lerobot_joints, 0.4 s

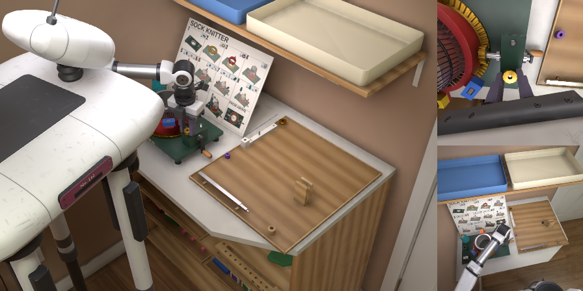R joints -72 101 85 131 79 87 -62, 599 37 105, 1 1 -100, 5 -100 -1, 25. Torso joints 571. Base. Camera -428 -785 1179, 62 42 -66, 55 -84 -2
{"j1.pos": -71.8, "j2.pos": 100.6, "j3.pos": 84.9, "j4.pos": 130.9, "j5.pos": 79.5, "j6.pos": 87.4, "j7.pos": -62.4, "grip.pos": 23, "t1.pos": 571.3, "forward.pos": 0.0, "left.pos": 0.0, "turn_left.pos": 0.0}

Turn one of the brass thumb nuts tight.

{"j1.pos": -71.3, "j2.pos": 97.8, "j3.pos": 83.6, "j4.pos": 130.9, "j5.pos": 81.0, "j6.pos": 90.6, "j7.pos": -15.1, "grip.pos": 0, "t1.pos": 571.3, "forward.pos": -0.1, "left.pos": 0.0, "turn_left.pos": 0.0}
